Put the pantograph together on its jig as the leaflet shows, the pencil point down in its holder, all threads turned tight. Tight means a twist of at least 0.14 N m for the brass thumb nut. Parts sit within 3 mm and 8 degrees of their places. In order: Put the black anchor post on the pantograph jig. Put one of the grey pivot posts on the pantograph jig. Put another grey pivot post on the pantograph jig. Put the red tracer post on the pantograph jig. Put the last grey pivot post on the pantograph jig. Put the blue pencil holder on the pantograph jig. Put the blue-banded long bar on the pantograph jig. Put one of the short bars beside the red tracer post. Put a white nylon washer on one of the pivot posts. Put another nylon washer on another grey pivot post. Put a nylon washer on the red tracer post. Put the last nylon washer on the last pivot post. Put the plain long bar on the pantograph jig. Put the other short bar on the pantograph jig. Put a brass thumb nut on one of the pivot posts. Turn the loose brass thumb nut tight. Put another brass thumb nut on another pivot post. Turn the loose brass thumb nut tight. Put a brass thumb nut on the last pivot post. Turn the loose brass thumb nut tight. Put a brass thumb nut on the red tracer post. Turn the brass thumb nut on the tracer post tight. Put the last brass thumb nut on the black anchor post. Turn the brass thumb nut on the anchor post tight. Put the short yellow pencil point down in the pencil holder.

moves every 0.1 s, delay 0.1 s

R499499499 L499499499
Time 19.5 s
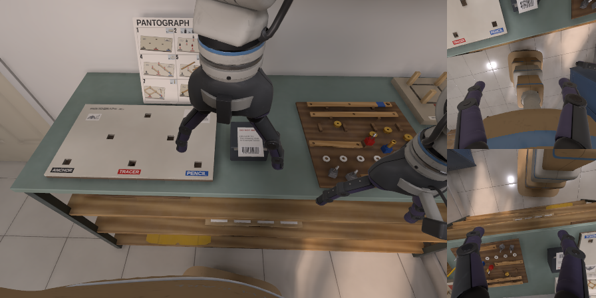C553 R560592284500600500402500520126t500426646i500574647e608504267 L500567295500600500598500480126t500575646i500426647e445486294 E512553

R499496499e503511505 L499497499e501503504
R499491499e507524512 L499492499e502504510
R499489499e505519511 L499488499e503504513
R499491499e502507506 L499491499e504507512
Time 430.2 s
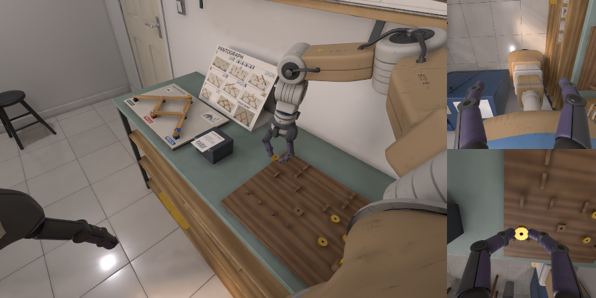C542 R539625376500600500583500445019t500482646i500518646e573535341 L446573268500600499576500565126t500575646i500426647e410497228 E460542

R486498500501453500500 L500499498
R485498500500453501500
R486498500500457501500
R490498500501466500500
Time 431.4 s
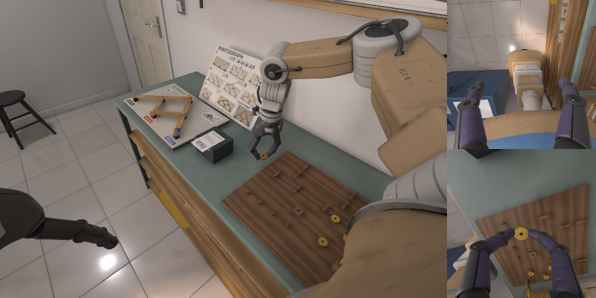C542 R530625377499600500592501538020t500481646i500518647e567533343 L446573268500600499576500565126t500575646i500426647e410497228 E460542

hold
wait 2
B502500500
B505500500
R500499498 B508500500
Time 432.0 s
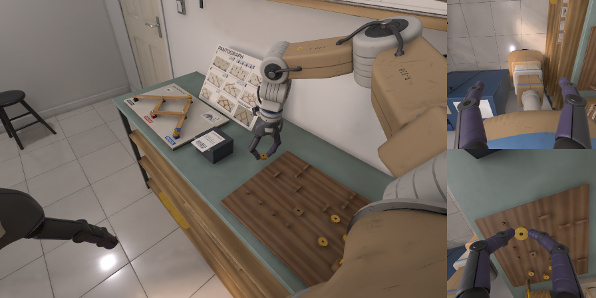C542 R530625377499600500592501538020t500481646i500518647e566533343 L446573268500600499576500565126t500575646i500426647e410497229 E460542

B511500500
B514500500
B518500500
B520500500
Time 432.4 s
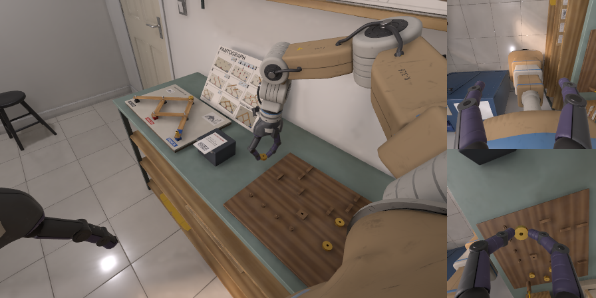C542 R530626377499600500592501538020t500481646i500518647e566533344 L446573268500600499576500565126t500575646i500426647e409497229 E460542

B523500500
B525500500
B527500500
B530500500
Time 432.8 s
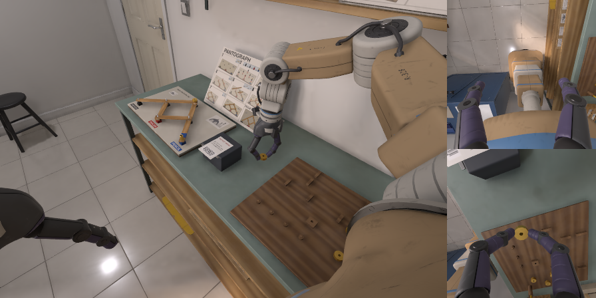C542 R530626377499600500592501538020t500481646i500518647e566533344 L446573268500600499576500565126t500575646i500426647e409497229 E460542

B533500500
R499498499 B534500500
B536500501
B539500501
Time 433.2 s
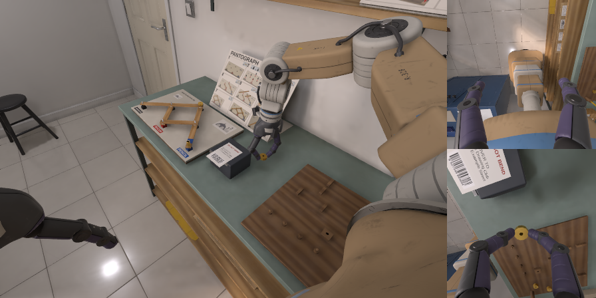C542 R530625377499600500592501538020t500481646i500518647e565533344 L446573268500600499576500565126t500575646i500426647e409497230 E460542

B540500500
B542500500
B545500500
B545500500
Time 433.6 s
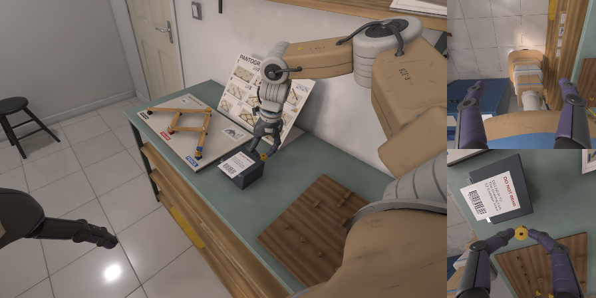C542 R530625377499600500592501538020t500481646i500518647e565533345 L446573268500600499576500565126t500575646i500426647e408497230 E460542

B546500500
B547500500
B547500500
B549500500
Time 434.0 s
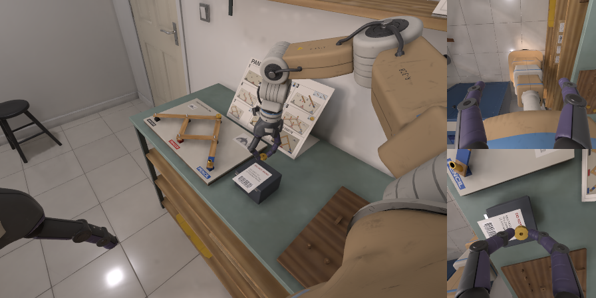C542 R530625377499600500592501538020t500481646i500518647e565533345 L446573268500600499576500565126t500575646i500426647e408497230 E460542

B549500501
B551500501
B551500500
B550500500
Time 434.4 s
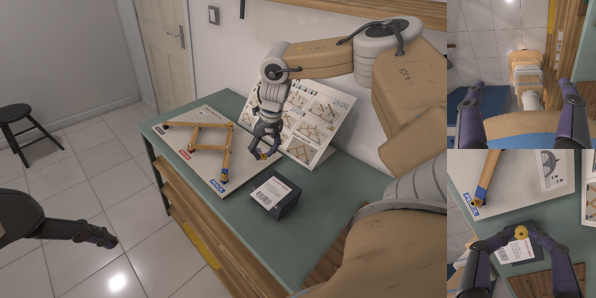C542 R530625377499600500592501538020t500481646i500518647e565533345 L446573268500600499576500565126t500575646i500426647e408497230 E460542

B549500500
B550500500
B549500500
B548500500
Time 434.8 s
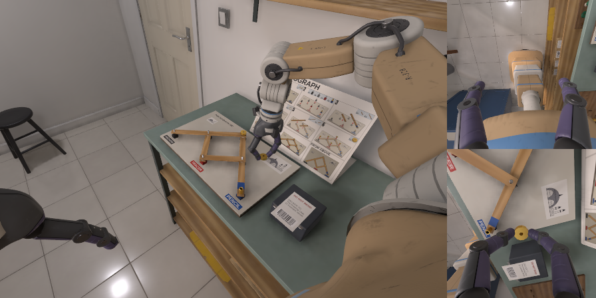C542 R530625377499600500592501538020t500481646i500518647e565533345 L446573268500600499576500565126t500575646i500426647e408497230 E460542

B547500500
B547500500
B545500501
B543500501
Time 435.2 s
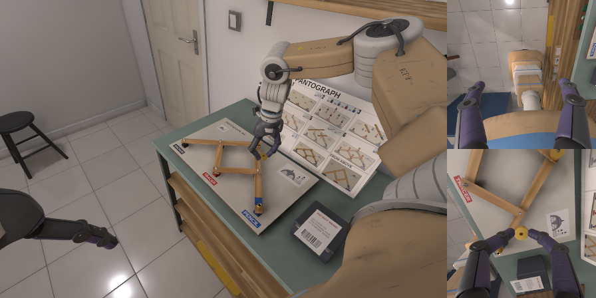C542 R531625377499600500592501538020t500481646i500518647e565533344 L446573268500600499576500565126t500575646i500426647e409497229 E460542

B543500500
B541500500
B539500500
B537500500
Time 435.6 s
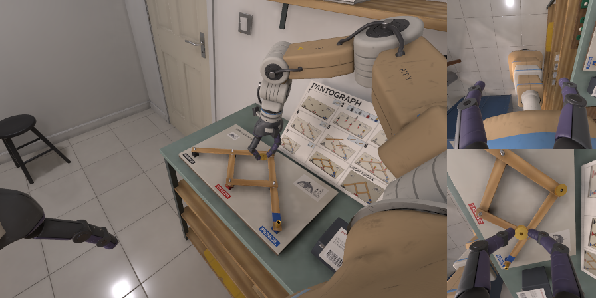C542 R531625377499600500592501538020t500481646i500518647e566533344 L446573268500600499576500565126t500575646i500426647e409497229 E460542

B535500500
B533500500
B531500500
B529500500
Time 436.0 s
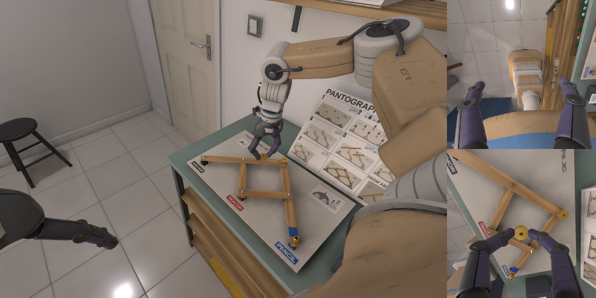C542 R531625377499600500592501538020t500481646i500518647e566533344 L446573268500600499576500565126t500575646i500426647e409497229 E460542

B526500500
B523500500
B521500500
B518500500
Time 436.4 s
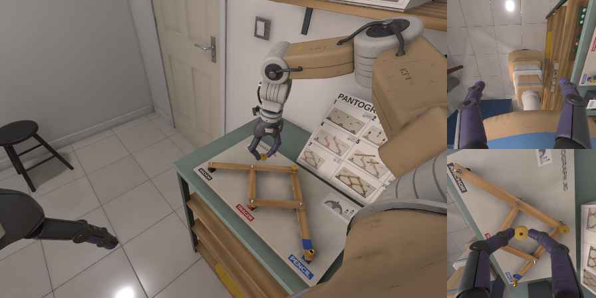C542 R531625377499600500592501538020t500481646i500518647e567533343 L446573268500600499576500565126t500575646i500426647e410497229 E460542

B515500500
B512500500
B509500500
B506500500
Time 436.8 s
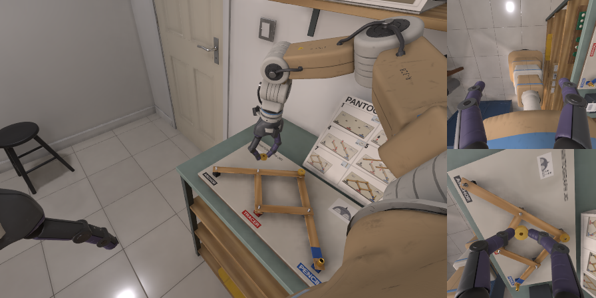C542 R531625377499600500592501538020t500481646i500518647e567533343 L446573268500600499576500565126t500575646i500426647e410497228 E460542

B504500500
hold
hold
hold
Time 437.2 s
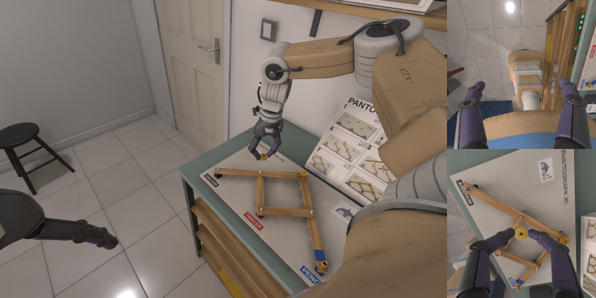C542 R531625377499600500592501538020t500481646i500518647e567533342 L446573268500600499576500565126t500575646i500426647e410497228 E460542

R499509499500500499500
R499520500500500498500
R499524500500500498500
R499521500500500498500t500505498i500491497
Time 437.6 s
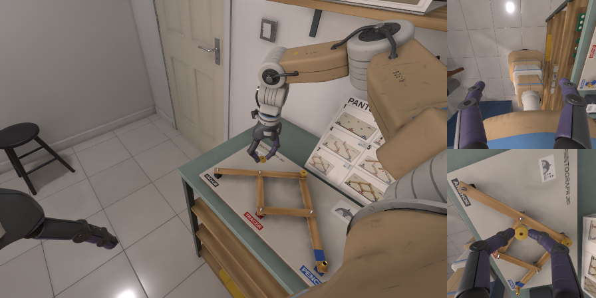C542 R530631377501600499592499538020t500481646i500518647e563536344 L446573268500600499576500565126t500575646i500426647e410497228 E460542

R499512499t500507498i500490496
Rt500505498i500491497
Rt500504499i500493498
hold
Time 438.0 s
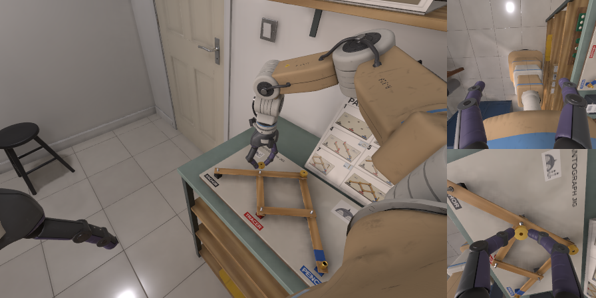C542 R530636377503600499592498538020t500481645i500518646e561538344 L446573268500600499576500565126t500575646i500426647e410497228 E460542

hold
hold
R500498499
hold
R500498499
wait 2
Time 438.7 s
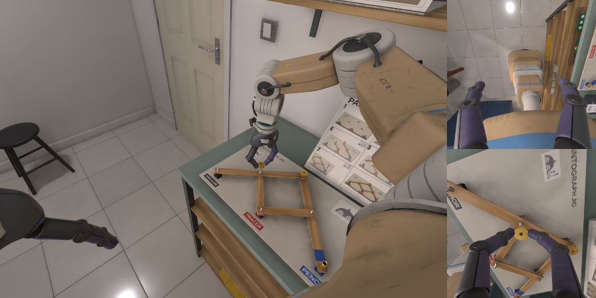C542 R530636378502600499592498538021t500480646i500518646e561538344 L446573268500600499576500565126t500575646i500426647e410497228 E460542

hold
R500504498
R500510498
R500512498
R500509498
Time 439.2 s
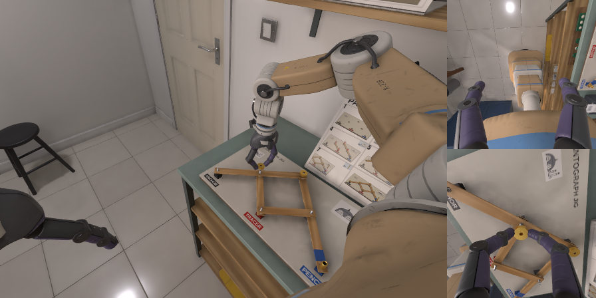C542 R530639378503600499592498538021t500480646i500518646e560540344 L446573268500600499576500565126t500575646i500426647e410497228 E460542

R500507498
R500506498
R500503499
hold
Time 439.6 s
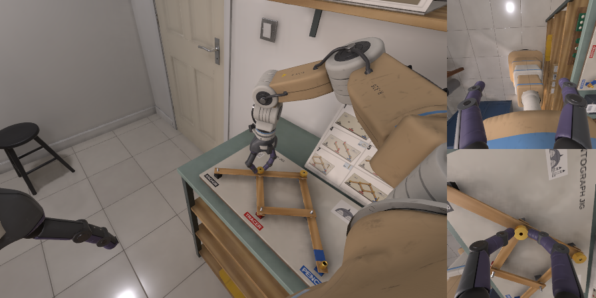C542 R530643378502600499592498538021t500480646i500518646e559542344 L446573268500600499576500565126t500575646i500426647e410497228 E460542

hold
R500499498501523501500
R500499497501546502500i500495499
R501498497501556502500
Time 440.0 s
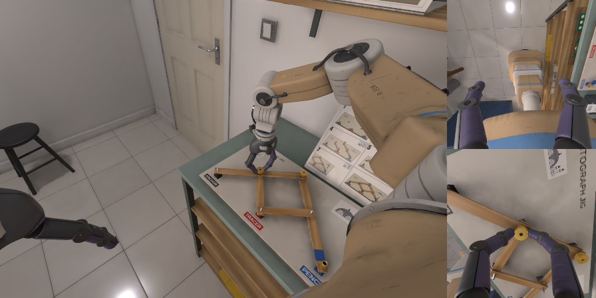C542 R530643378502600500598499518020t500481646i500518646e561544344 L446573268500600499576500565126t500575646i500426647e410497228 E460542

R501498498501558501500i500494498
R500498498500557500500t500505498i500492497
R499498498500558500500t500506498i500491497
R499499498500558500500i500490497
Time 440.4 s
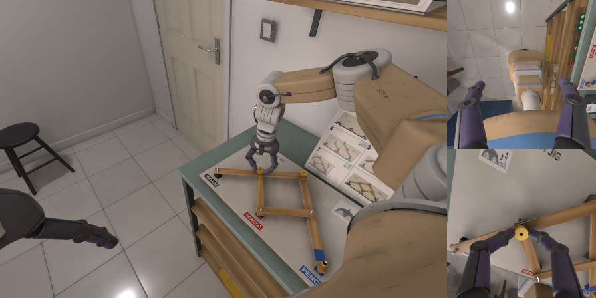C542 R530643377500600500579500439020t500481645i500518646e563547343 L446573268500600499576500565126t500575646i500426647e410497228 E460542

R500499497500557500500t500507498
R500498497500557500500t500506498e499505500
R499498498500557500500
R499498498500557500500
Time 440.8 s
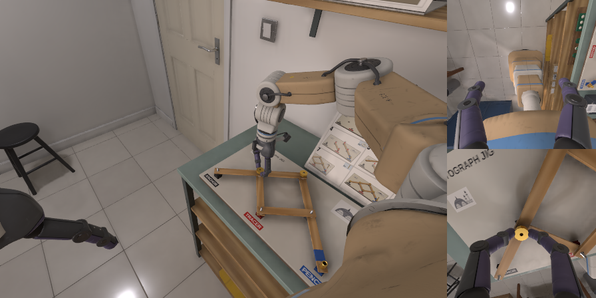C542 R530643377500600500509500400019t500482645i500518647e564549343 L446573268500600499576500565126t500575646i500426647e410497228 E460542

R499499498500558500500
R500499498500557500500
R499498498500558500500
R499498499500558500500
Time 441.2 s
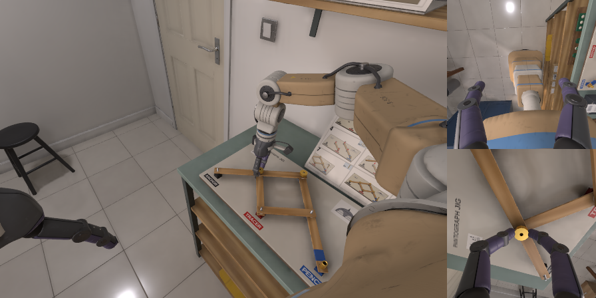C542 R530643377500600500432500426019t500482645i500518647e565552343 L446573268500600499576500565126t500575646i500426647e410497228 E460542

R499499499500557500500
R500499498500557500500e497503500
R499499498500557500500
R499498499500557500500
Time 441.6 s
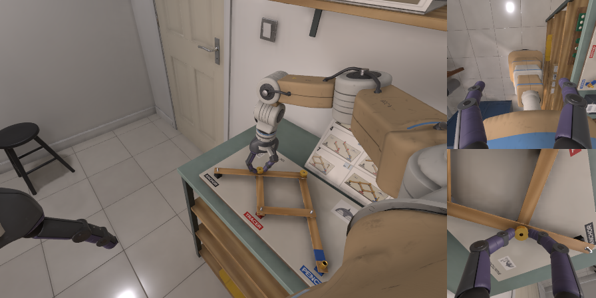C542 R530643377500600500400500500019t500482645i500518647e564554342 L446573268500600499576500565126t500575646i500426647e410497228 E460542

R500498499500558500500e495502501
R500499499500558501500
R500499499501558501500e499499501
R500498499500557500500
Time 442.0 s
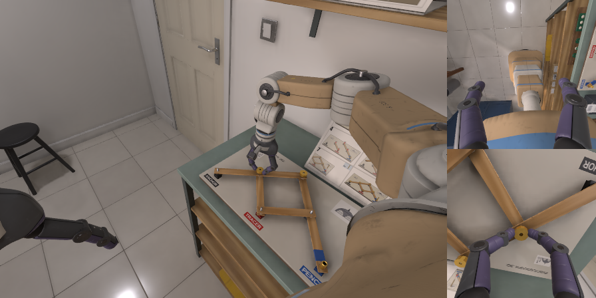C542 R530644378500600500433500574019t500481645i500517647e564555342 L446573268500600499576500565126t500575646i500426647e410497228 E460542

R500498499500557500500e496500501
R500499498500558500500
R501498498501553500500
R501499498500535500500
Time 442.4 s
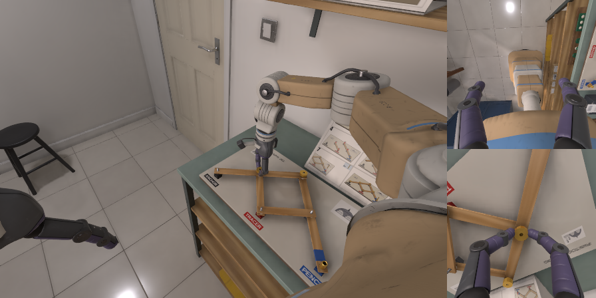C542 R530643378500600500508500600019t500481645i500517647e564555342 L446573268500600499576500565126t500575646i500426647e410497228 E460542

R501499498500514500500
Rt500505498i500492497
R500498498t500503499i500495498
Rt500502500i500497499
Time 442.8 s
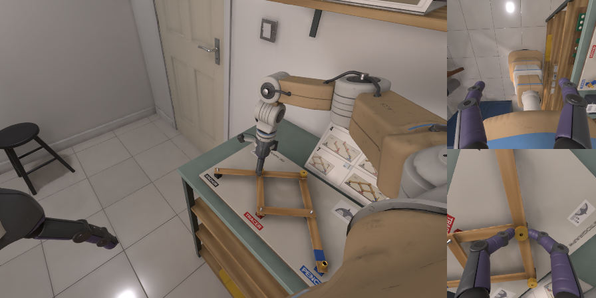C542 R530643378500600500529500596019t500481645i500517646e564556342 L446573268500600499576500565126t500575646i500426647e410497228 E460542

Rt500501500i500499500
Rt500499500i500501500
Rt500497500i500503500
Rt500495500i500505500
Rt500495500i500506500
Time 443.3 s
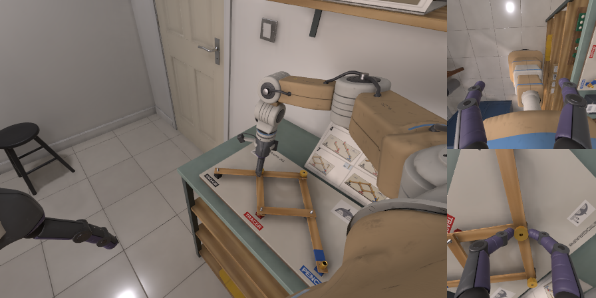C542 R530643378500600500529500596024t500478646i500520647e564556342 L446573268500600499576500565126t500575646i500426647e410497228 E460542

Rt500498500i500504500
hold
R500498498500496500500
R500498498500477500500
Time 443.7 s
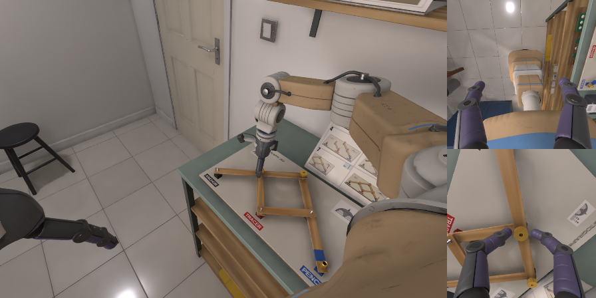C542 R530643378500600500529500596032t500475646i500524647e564556342 L446573268500600499576500565126t500575646i500426647e410497228 E460542

R500498497500455500500e497494502
R500498497500444500500
R500498498500442500500
R500498498500440500500
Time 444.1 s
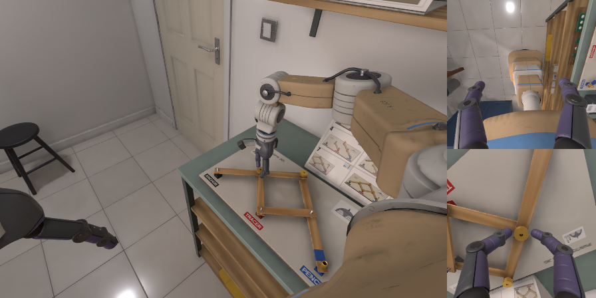C542 R530643377500600500467500594032t500475646i500524647e564553342 L446573268500600499576500565126t500575646i500426647e410497228 E460542

R500498499500440500500
R500498498500442500500
R500498498500442500500e495492502
R500498498500440500500
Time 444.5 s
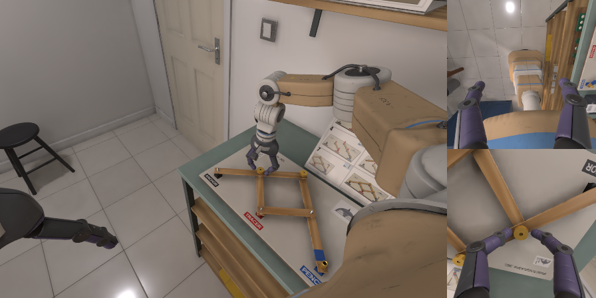C542 R530643377500600500407500536032t500475646i500524647e564551343 L446573268500600499576500565126t500575646i500426647e410497228 E460542

R499497498500441500500
R500498498500441500500
R500498498500442500500
R500498498500442500500
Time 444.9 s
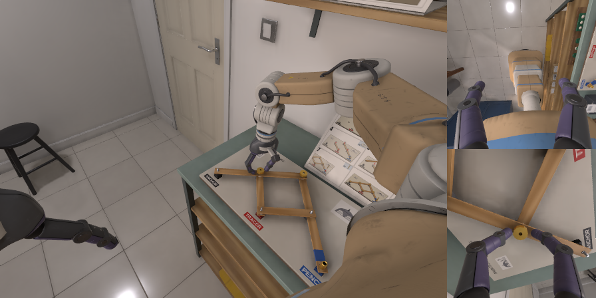C542 R530644377500600500411500454032t500475646i500524647e563548343 L446573268500600499576500565126t500575646i500426647e410497228 E460542

R500498498500441500500
R500498498500441500500e494492502
R500498498500442501500
R501497499500441500500
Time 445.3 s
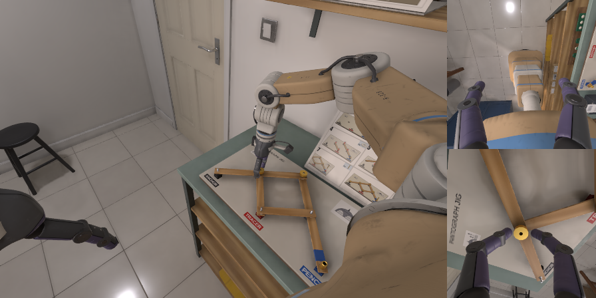C542 R530643377500600500476500403032t500475646i500524647e562545344 L446573268500600499576500565126t500575646i500426647e410497228 E460542

R501497499501441500500
R500498498501441500500
R500498498500441500500
R500498498500441500500
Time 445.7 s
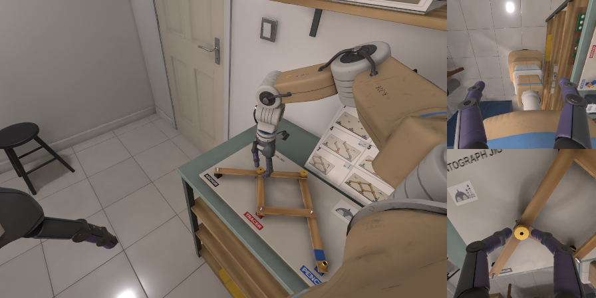C542 R530643377500600500557500418032t500475646i500524647e562542344 L446573268500600499576500565126t500575646i500426647e410497228 E460542

R500498499500441500500e496500500
R500498498500440500500e498503500
R500498498500440500500
R500498498500441500500e497501500
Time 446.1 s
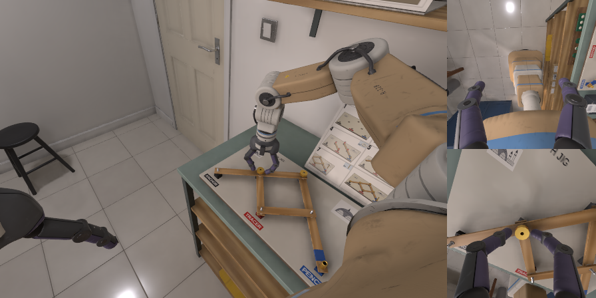C542 R530643377500600500600500490032t500475646i500524647e561542344 L446573268500600499576500565126t500575646i500426647e410497228 E460542

R500498499500446500500t500505500i500495500
R501498499500465500500
R500498498500486500500t500505500i500495500
R500498498t500501500i500498500
